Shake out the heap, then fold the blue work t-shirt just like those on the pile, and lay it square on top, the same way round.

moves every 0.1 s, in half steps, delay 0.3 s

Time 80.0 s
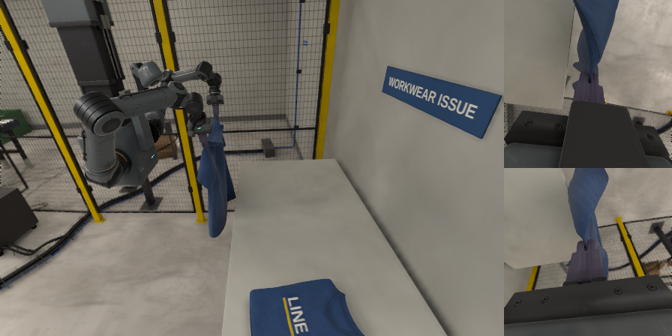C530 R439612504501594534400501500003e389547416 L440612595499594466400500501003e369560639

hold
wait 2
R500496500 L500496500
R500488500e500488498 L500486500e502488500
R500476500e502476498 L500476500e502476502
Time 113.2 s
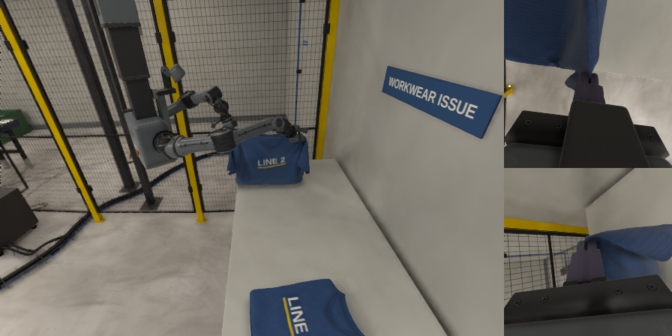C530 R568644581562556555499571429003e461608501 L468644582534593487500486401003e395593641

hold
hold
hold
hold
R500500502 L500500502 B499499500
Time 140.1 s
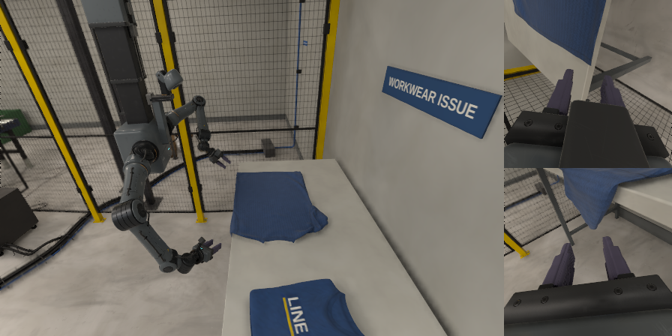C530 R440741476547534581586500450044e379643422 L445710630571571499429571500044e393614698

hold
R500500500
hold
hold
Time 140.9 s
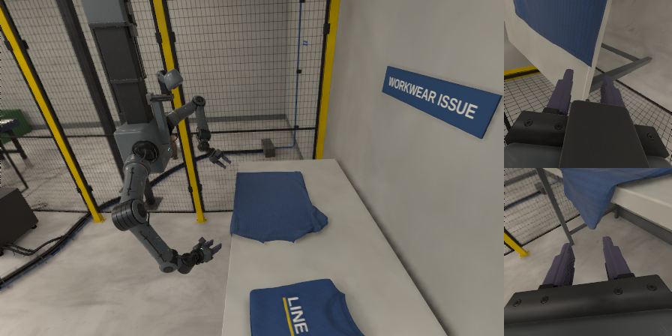C530 R441741476548533581586500449044e381647424 L446710630571571499429571500044e393617698

R523536534511500493500 L522532498
R505512510504502498500 L506510498
hold
hold
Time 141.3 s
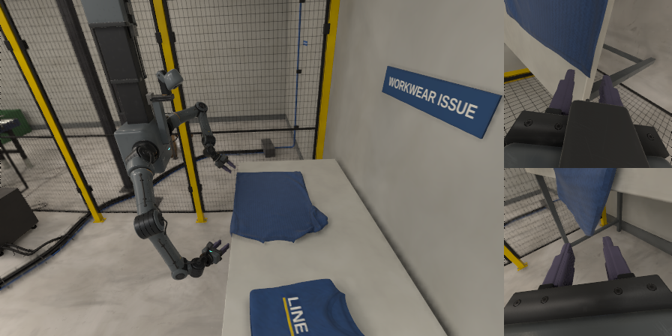C530 R450754489549518585587500450044e389670435 L455722630570571500429570501040e394628698

hold
hold
hold
hold
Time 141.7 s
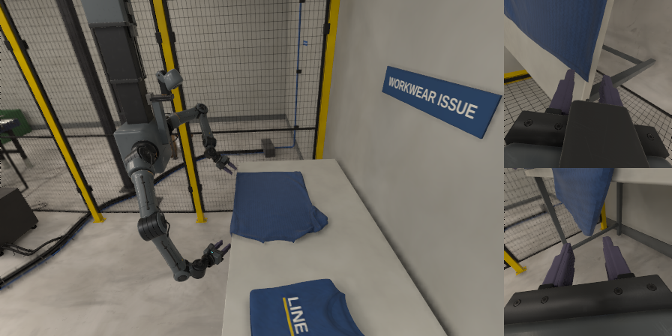C530 R450754488550517585586500449044e389670436 L455722630571571500429571501040e394628698

hold
R509502517 L504506500500500500494
R519504533 L508512501500500500487e496518504
R521504538 L510514503e494520504
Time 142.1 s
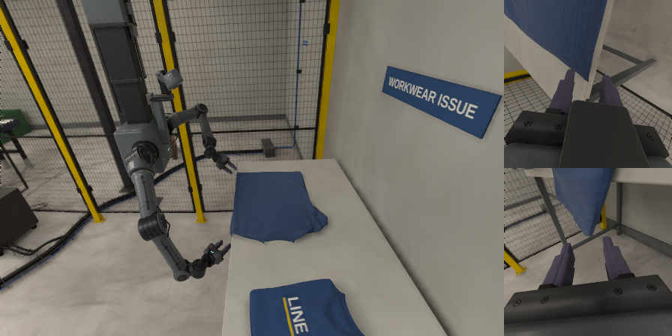C530 R450754488550517585586500449044e389670436 L455722630571571500429571501040e394628698

R521502534 L508514503e496516504
R514502527 L512514501e498518500
R512502519 L516514499e502518498
R509502515 L518512499e504514498
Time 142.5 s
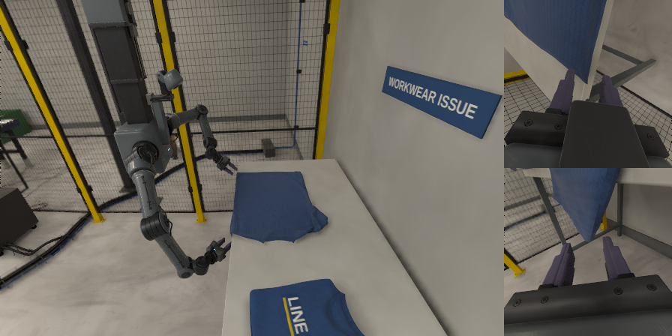C530 R454755495550517585586500449044e392671438 L457724630571571500429571501027e394632698

R509502515 L518512499e502516498
R509502517 L518512501e504514496
R509502517 L516510501e504510498
R507502513 L514502499e498512500
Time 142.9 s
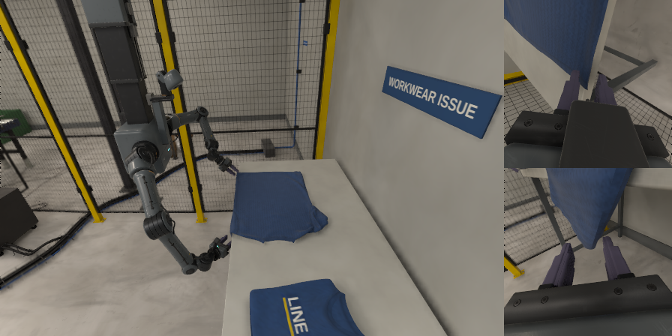C530 R456755500550517585586500449044e393672439 L460727630571571500429571501027e394636698

R507502511 L512492499e494508502
R505502510 L510488501e494502504
R505500512 L512488501e494506502
R505500510 L512490499e498504502
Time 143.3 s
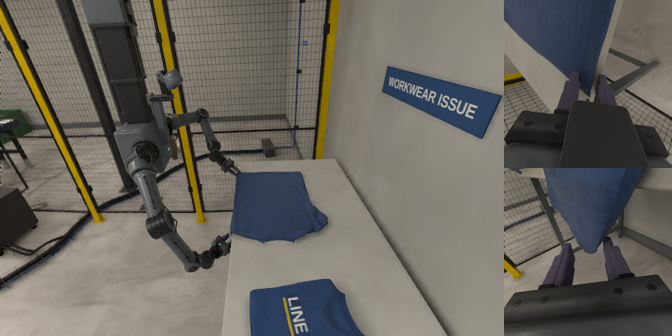C530 R458756503550517585586500449044e395672440 L464729630571571500429571501027e394638698

R504500506 L516490501e502500498
R506500505 L522488500e506494500
R506500505 L524486500
L526486500
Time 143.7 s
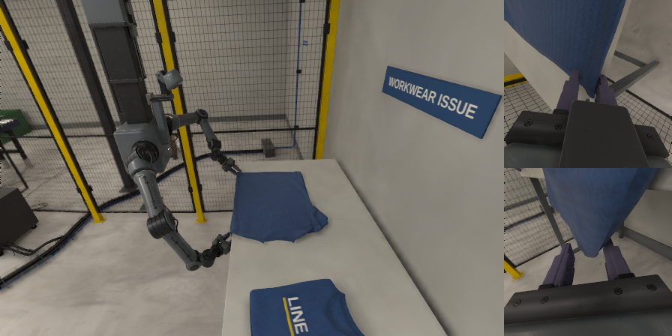C530 R459756505550517585586500449044e396673441 L465727630570572500428570501029e394639698

L524488500500500494507
hold
hold
hold
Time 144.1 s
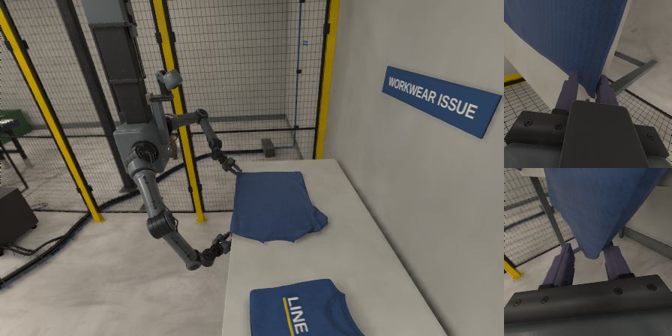C530 R458757506550518585586500449044e396673441 L465727630568573500427568501030e394638697

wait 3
R510496501
R512496501
R516496499
R516496499
R512496501
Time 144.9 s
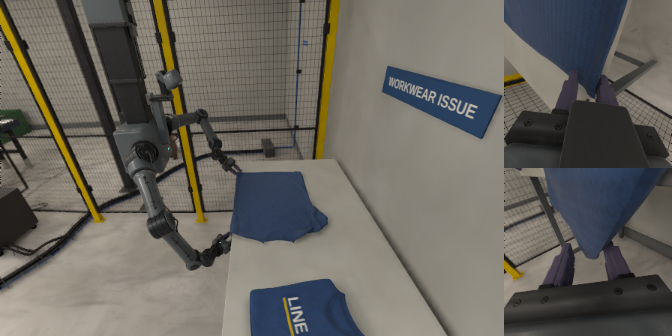C530 R459756506550518585586500449044e396673441 L465727630569573500427569501030e394638697

hold
hold
hold
R510496499500500500460 L526488500500500494490
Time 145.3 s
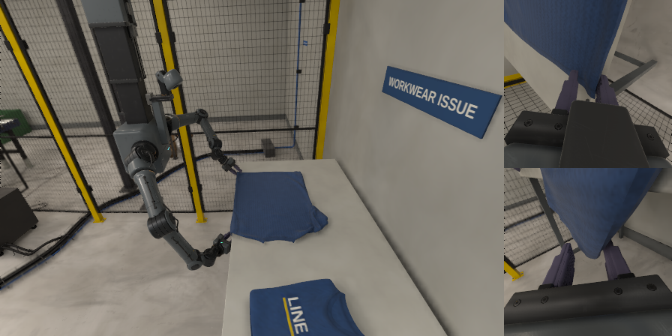C530 R460756506550518585586500449044e396673441 L465727630569573500427569501030e394638697

R510496499500500500460
R508498499500500498460
R508498501
hold
R510498501500500500469
